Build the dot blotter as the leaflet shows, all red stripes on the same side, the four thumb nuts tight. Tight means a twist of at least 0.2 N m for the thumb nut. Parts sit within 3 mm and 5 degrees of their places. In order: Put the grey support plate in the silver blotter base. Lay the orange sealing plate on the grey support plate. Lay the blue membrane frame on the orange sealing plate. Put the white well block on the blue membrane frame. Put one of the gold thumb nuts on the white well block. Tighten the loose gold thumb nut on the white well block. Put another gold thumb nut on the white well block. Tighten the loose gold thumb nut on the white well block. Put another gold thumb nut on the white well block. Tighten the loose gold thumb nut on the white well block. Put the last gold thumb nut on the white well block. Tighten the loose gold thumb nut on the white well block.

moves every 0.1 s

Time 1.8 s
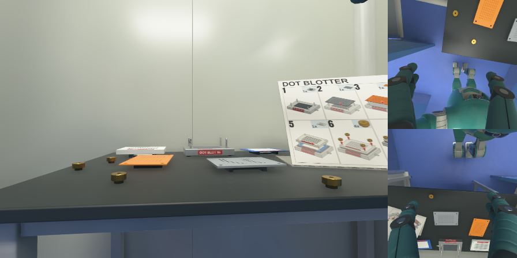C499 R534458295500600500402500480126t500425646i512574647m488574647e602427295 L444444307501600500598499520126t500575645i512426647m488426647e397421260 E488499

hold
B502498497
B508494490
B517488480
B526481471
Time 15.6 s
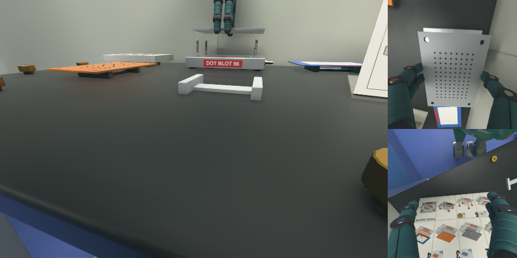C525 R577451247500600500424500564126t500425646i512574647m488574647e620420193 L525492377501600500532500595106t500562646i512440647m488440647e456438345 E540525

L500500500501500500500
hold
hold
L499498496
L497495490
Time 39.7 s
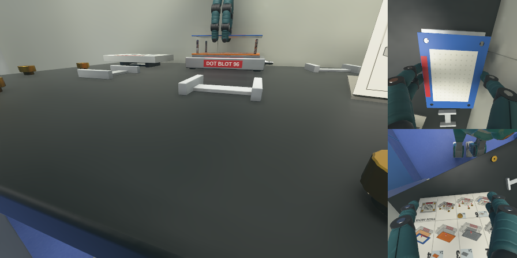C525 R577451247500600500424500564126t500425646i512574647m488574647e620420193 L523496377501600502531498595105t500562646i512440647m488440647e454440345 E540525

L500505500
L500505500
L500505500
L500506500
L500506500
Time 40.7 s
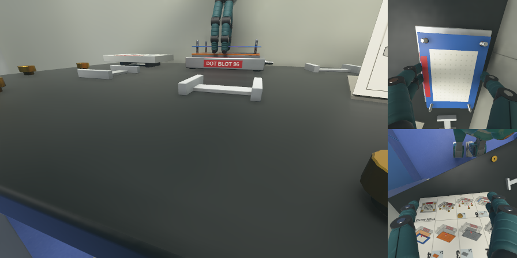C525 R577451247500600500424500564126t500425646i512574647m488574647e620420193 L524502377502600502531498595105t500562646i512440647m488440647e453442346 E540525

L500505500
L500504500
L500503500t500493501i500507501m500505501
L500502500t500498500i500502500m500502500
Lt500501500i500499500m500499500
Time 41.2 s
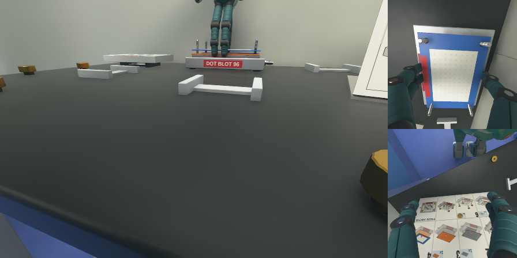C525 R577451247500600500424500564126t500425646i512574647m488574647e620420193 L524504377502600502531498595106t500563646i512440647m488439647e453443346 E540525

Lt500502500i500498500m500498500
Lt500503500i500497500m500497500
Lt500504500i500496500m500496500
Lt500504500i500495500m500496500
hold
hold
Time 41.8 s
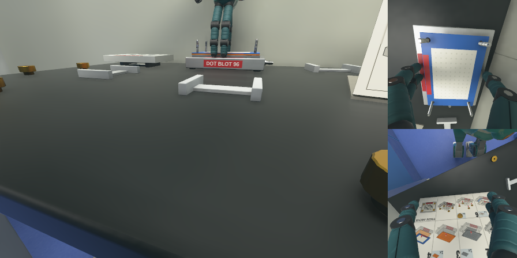C525 R577451247500600500424500564126t500425646i512574647m488574647e620420193 L524504377502600502531498595119t500568646i512433646m488433647e453443346 E540525

hold
Lm500499500
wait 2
L500497500t500504500i500496500m500496500
L500494500t500507500i500493500m500494500
L500489500
L499484500e499492497
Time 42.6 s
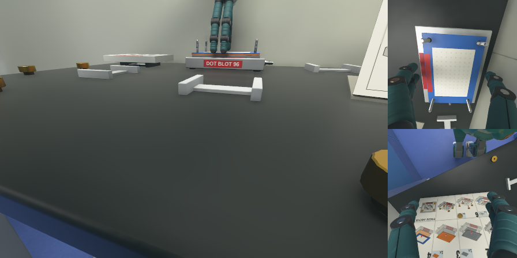C525 R577451247500600500424500564126t500425646i512574647m488574647e620420193 L524501377502600502531498595126t500575646i512426646m488427647e453442346 E540525

L497480499e498491497
L492477499e493491496
L481479497
L469483496
L456489496
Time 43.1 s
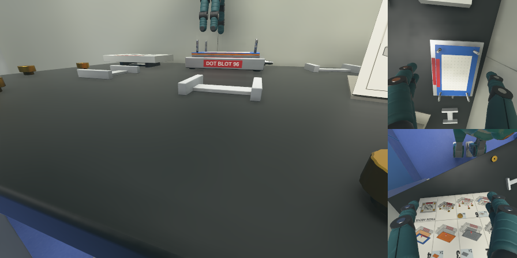C525 R577451247500600500424500564126t500425646i512574647m488574647e620420193 L515490376502600502531497595126t500576646i512425646m488426647e446438343 E540525

L445495497499500501500
L440500503
L439503510
L440506517499501501500
L442509521
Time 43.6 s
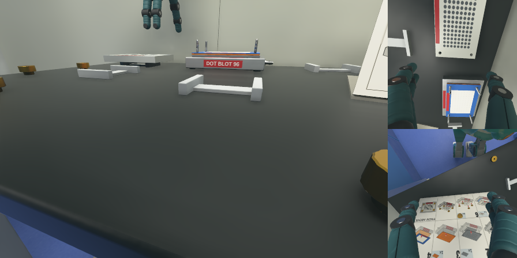C525 R577451247500600500424500564126t500425646i512574647m488574647e620420193 L484490379501600501531499595126t500576646i512425646m488426647e422442335 E540525

L448510522499500501500
L457509519
L470506513
L481504508500500501500
L491502504
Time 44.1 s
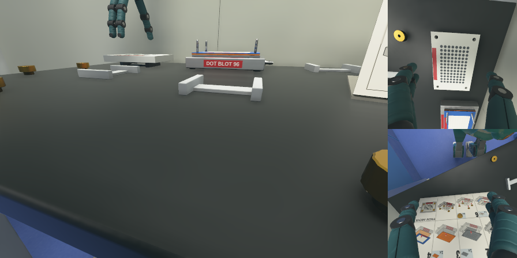C525 R577451247500600500424500564126t500425646i512574647m488574647e620420193 L463494387501600500532500595126t500576646i512425646m488426647e415445331 E540525

hold
hold
hold
L500505500t500498500i500502500m500501500
L500511500t500493502i500505502m500504501
L500518500t500498500i500501500m500501500
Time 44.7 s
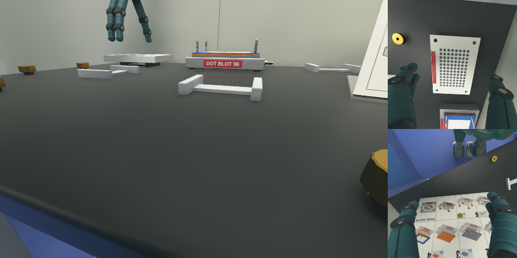C525 R577451247500600500424500564126t500425646i512574647m488574647e620420193 L463496388500600500531500595126t500574646i512427647m488427647e414445331 E540525

L500523500t500495502i500504502m500504501
L500522500t500500499i500501499m500501499
L500519500t500498501i500502501m500502501
L500513500t500493502i500506502m500505502
L500507500t500501500i500499500m500499500
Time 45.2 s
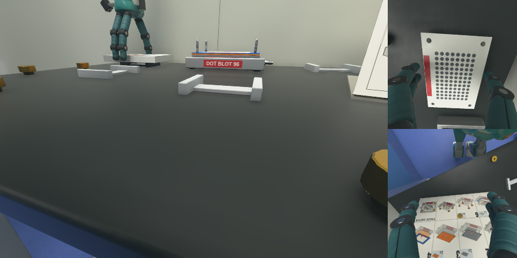C525 R577451247500600500424500564126t500425646i512574647m488574647e620420193 L463507388500600500531500595121t500569648i512431648m488431648e414446331 E540525

Lt500496500i500503500m500504500
Lt500493501i500506501m500507501
Li500506501m500506501
Lt500492501i500506501m500506501
Lt500493501i500505501m500505501
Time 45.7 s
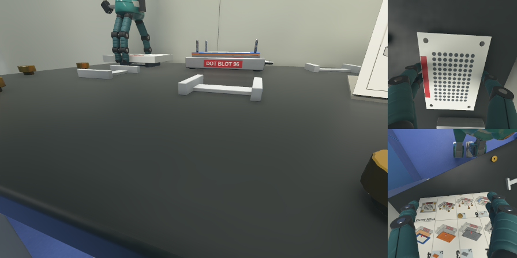C525 R577451247500600500424500564126t500425646i512574647m488574647e620420193 L463508388500600500531500595107t500562648i512438649m488438649e414446331 E540525

Lt500492500i500506500m500506500
Lt500491500i500506500m500507500
Lt500490500i500507500m500507500
Lt500489500i500508500m500509500
Lt500489501i500509501m500510501
Lt500488501i500510501m500510501
Li500510501m500510501
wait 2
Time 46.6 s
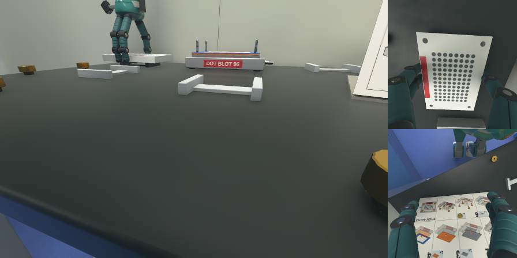C525 R577451247500600500424500564126t500425646i512574647m488574647e620420193 L463508388500600500531500595105t500561647i512439648m488439648e414446331 E540525

L500498500
hold
hold
hold
L500496500
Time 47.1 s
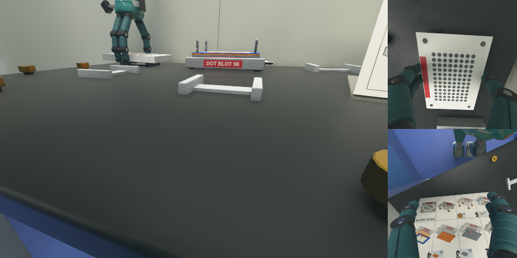C525 R577451247500600500424500564126t500425646i512574647m488574647e620420193 L463508388500600500531500595105t500561647i512439648m488439648e414446330 E540525

L500493500
L500488500
L501483500
L504478499
L510476498
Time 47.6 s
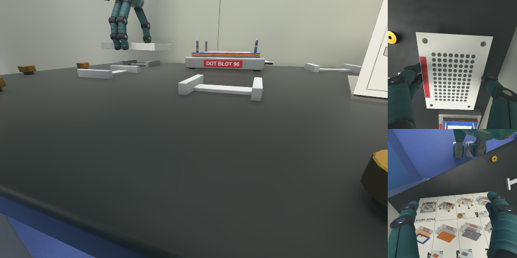C525 R577451247500600500424500564126t500425646i512574647m488574647e620420193 L464499388500600500531500595105t500561647i512439648m488439648e414445331 E540525

L520475496
L531475493500500499500
L543477491e523490512
L552481489e530487514
L558485487499500499500
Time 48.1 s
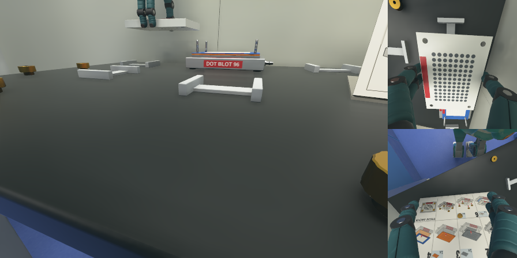C525 R577451247500600500424500564126t500425646i512574647m488574647e620420193 L486488383501600500531500595105t500561647i512439648m488439648e425441336 E540525

L559493487
L560499489
L559504490500500499500
L552508491
L543510494500500499500e533498506
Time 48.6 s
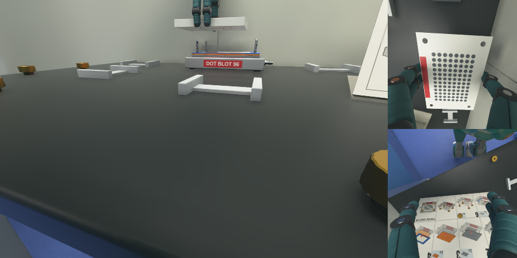C525 R577451247500600500424500564126t500425646i512574647m488574647e620420193 L513489378502600499531500595105t500561647i512439648m488439648e446439344 E540525

L531508497e524498503
L519505498500500499500e513499501
L508503499
hold
hold
hold
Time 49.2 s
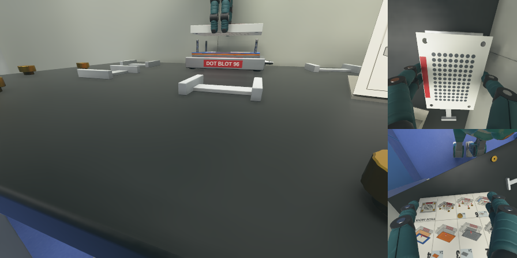C525 R577451247500600500424500564126t500425646i512574647m488574647e620420193 L523492377503600499531500595105t500561647i512439648m488439648e454438345 E540525

L500499500500500499500
L501500500
L501502499
L501503499
L500504499
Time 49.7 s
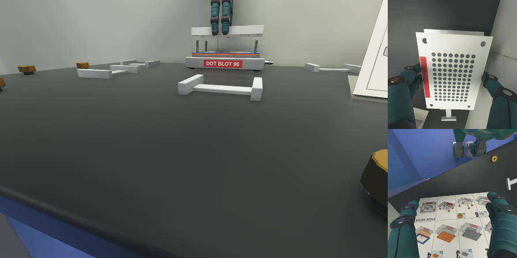C525 R577451247500600500424500564126t500425646i512574647m488574647e620420193 L523493377503600499531500595105t500561647i512439648m488439648e454439345 E540525

L500504500
L500505500
L500505500
L500505500
L500504500
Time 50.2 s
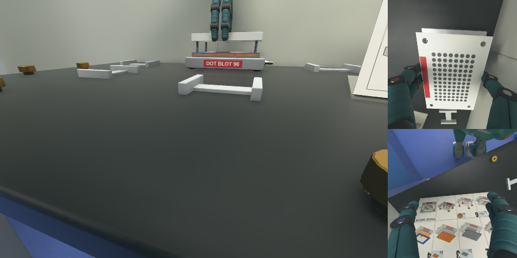C525 R577451247500600500424500564126t500425646i512574647m488574647e620420193 L523496377503600499531500595105t500561647i512439648m488439648e454440345 E540525

L500504500
L500504500
L500504500
L500504500
L500505500
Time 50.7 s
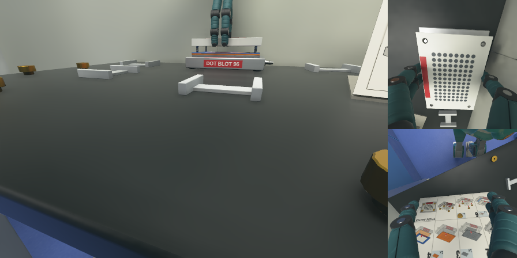C525 R577451247500600500424500564126t500425646i512574647m488574647e620420193 L523499377503600499531500595105t500561647i512439648m488439648e454441345 E540525

L500505500
L500504499
L500504499
L500504500
L500503500
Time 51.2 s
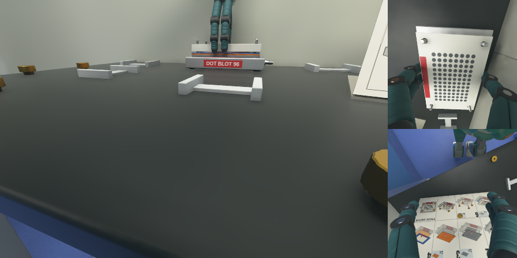C525 R577451247500600500424500564126t500425646i512574647m488574647e620420193 L523502377503600499531500595105t500561647i512439648m488439648e453442346 E540525

L500501500
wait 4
L500500500
hold
hold
Lt500484501i500511501m500512501
L500499499t500480501i500514501m500515501
L500499498t500479501i500515501
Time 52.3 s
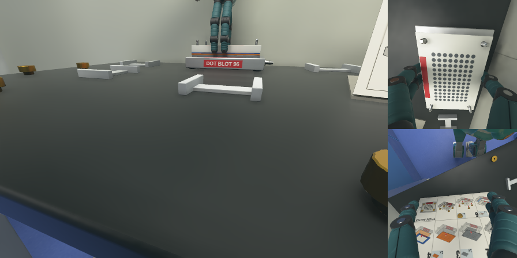C525 R577451247500600500424500564126t500425646i512574647m488574647e620420193 L523502377503600499531500595105t500561647i512439647m488439647e453442346 E540525

L499499496t500478501i500517501m500517501
L498499495
L498499493
L498499492500500500500i500513501m500514501
L497499491
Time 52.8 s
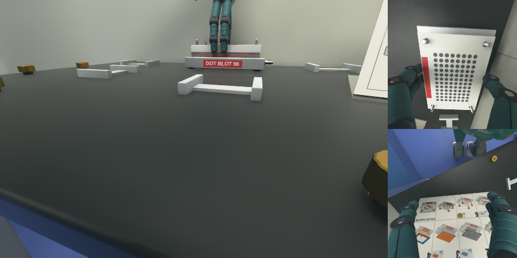C525 R577451247500600500424500564126t500425646i512574647m488574647e620420193 L523502375504600499531500595105t500564646i512442647m488442647e452442345 E540525

L497499490i500511501m500512501
L497499490
L498499490
L498499490
L497499490
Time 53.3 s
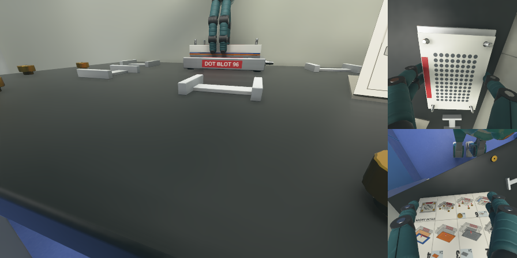C525 R577451247500600500424500564126t500425646i512574647m488574647e620420193 L522502372504600499530500595105t500564646i512442647m488442647e450441345 E540525

L497499490
L497499490
L497499490
L498499490500501500500
L498499490
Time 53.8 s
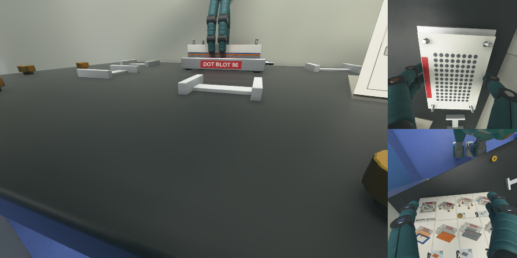C525 R577451247500600500424500564126t500425646i512574647m488574647e620420193 L521502369504600499530499595105t500564646i512442647m488442647e448441345 E540525

L497499491
L498499492
L498500493t500480502i500508501m500508501
L499500495t500494501i500503500m500503500
Lt500501500i500499500m500499500
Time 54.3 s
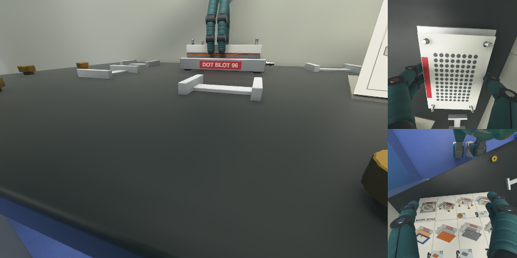C525 R577451247500600500424500564126t500425646i512574647m488574647e620420193 L520502367504600499530500595106t500566645i512442647m488442647e446441344 E540525

Lt500502500i500498500m500498500
L500500498t500502500i500496500m500496500
Lt500502500i500495500m500495500
Lt500502501i500493500m500493500
Lt500501501
